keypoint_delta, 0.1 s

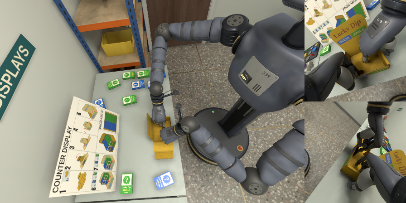R -27 813 320, 0 100 -1, 6 -1 -100, 39, tips 15 10 125, 15 83 125, 6 44 74, -10 40 66, -22 39 59. L 4 794 234, 7 99 12, 97 -10 20, 0, tips 21 -44 80, 17 -47 124, 6 -43 74, -10 -40 67, -22 -39 60. Base. Camera 829, -9 87 49, 99 11 0

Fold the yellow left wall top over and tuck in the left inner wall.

R500506499500499509501501500t500501499i501504500m500499500r499500500l501500500 L501498476473503500473498501t501499500i500499501m500500500r500500500l500500501 B500500500
